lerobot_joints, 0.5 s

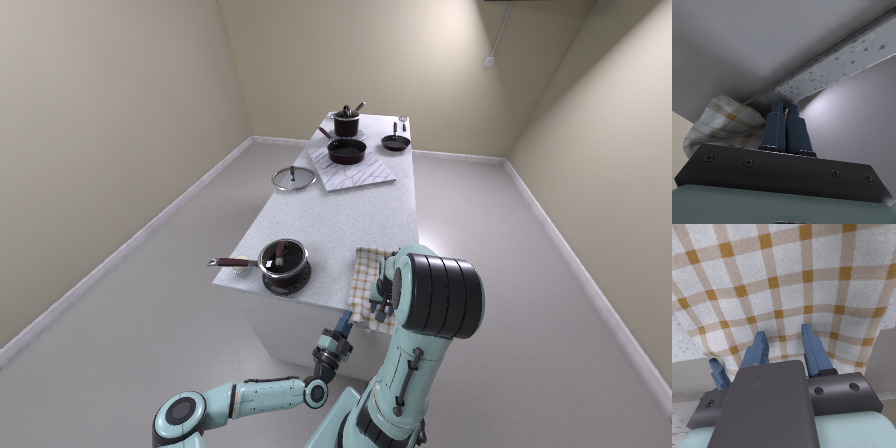R joints 86 -12 29 138 -2 34 4, 121 -409 916, 0 0 -100, -86 -50 0, 45. L joints -2 95 42 120 -42 -58 -111, 190 -327 901, 24 -97 10, 63 23 74, 7. Torso joints 332. Camera 10 -61 1622, 48 -54 -69, -75 -67 0
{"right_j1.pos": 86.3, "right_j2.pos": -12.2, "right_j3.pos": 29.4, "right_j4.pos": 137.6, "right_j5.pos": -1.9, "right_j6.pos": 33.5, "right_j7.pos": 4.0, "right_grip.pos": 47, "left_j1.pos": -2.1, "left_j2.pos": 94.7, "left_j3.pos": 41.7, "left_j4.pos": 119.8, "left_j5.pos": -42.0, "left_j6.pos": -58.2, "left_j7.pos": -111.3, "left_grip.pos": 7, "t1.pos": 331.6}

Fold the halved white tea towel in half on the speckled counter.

{"right_j1.pos": 86.4, "right_j2.pos": -11.9, "right_j3.pos": 29.6, "right_j4.pos": 137.7, "right_j5.pos": -2.2, "right_j6.pos": 33.4, "right_j7.pos": 4.3, "right_grip.pos": 47, "left_j1.pos": -4.7, "left_j2.pos": 91.6, "left_j3.pos": 41.0, "left_j4.pos": 121.1, "left_j5.pos": -37.7, "left_j6.pos": -59.5, "left_j7.pos": -116.5, "left_grip.pos": 0, "t1.pos": 331.4}
